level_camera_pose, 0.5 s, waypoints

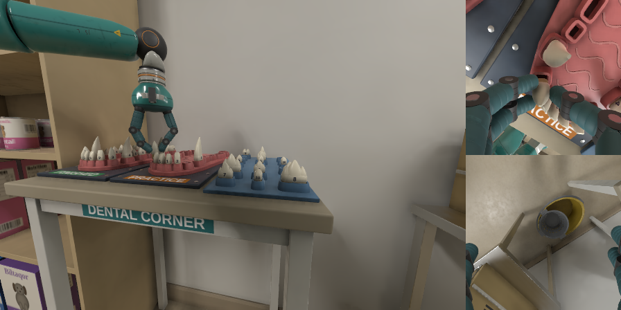R 293 -108 92, 0 100 0, -70 0 72, 126, tips 0 -75 146, 12 74 147, -12 74 147. L -195 35 393, -1 100 -2, 92 2 40, 11, tips 0 14 145, 12 -13 146, -12 -15 146. Base. Head 46 8. Camera 88, 0 14 99, 100 0 0
R573473273500600500430500572126t500500500i500500500m500500500 L451509348499600498592502540011t500500500i500500500m500500500 B500500500 E500500

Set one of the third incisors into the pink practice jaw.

L451513348499600497591502540007t500498499i500502499m500503500
